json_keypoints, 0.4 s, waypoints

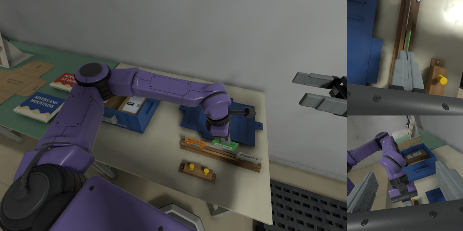R 493 -142 378, -3 100 -7, 99 2 -15, 94. L 436 -36 131, 5 -41 -91, -99 -10 -1, 0. Base. Head 25 52. Camera 119 31 614, 56 26 -79, 42 -91 0
{"right": {"points": [496.2, -261.5, 386.4, 436.4, -142.8, 386.3, 549.2, -140.8, 369.7]}, "left": {"points": [430.0, 13.3, 240.7, 425.6, -37.0, 131.4, 445.5, -34.9, 131.5]}, "base": [0.0, 0.0, 0.000], "head": [0.430, 0.908]}

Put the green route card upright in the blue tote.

{"right": {"points": [495.8, -261.4, 386.5, 436.0, -142.7, 386.4, 548.8, -140.7, 369.9]}, "left": {"points": [419.7, 77.6, 286.8, 415.5, 27.3, 177.5, 435.4, 29.3, 177.6]}}
